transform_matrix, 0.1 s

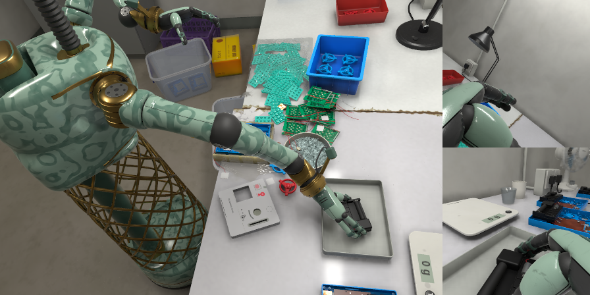R 404 -578 771, 58 -36 -73, -48 -87 5, 80, tips 13 -9 104, 18 84 106, 3 83 105. L 332 -104 1104, 10 -97 -24, -100 -9 -3, 81, tips 13 10 103, 18 -89 104, 3 -89 105. Camera 36 -778 1544, 24 59 -77, 82 -55 -17
right matrix: 0.660 -0.483 0.575 0.404 -0.326 -0.874 -0.359 -0.578 0.677 0.050 -0.735 0.771; gripper: 0.080; thumb: 0.013 -0.009 0.104; index: 0.018 0.084 0.106; middle: 0.003 0.083 0.105
left matrix: -0.011 -0.995 0.096 0.332 -0.244 -0.091 -0.966 -0.104 0.970 -0.034 -0.242 1.104; gripper: 0.081; thumb: 0.013 0.010 0.103; index: 0.018 -0.089 0.104; middle: 0.003 -0.089 0.105

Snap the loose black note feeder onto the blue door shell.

right matrix: 0.660 -0.483 0.575 0.404 -0.326 -0.874 -0.360 -0.578 0.677 0.050 -0.735 0.771; gripper: 0.063; thumb: 0.014 0.037 0.104; index: 0.017 0.056 0.108; middle: 0.003 0.068 0.105
left matrix: -0.011 -0.995 0.096 0.332 -0.243 -0.091 -0.966 -0.104 0.970 -0.034 -0.241 1.104
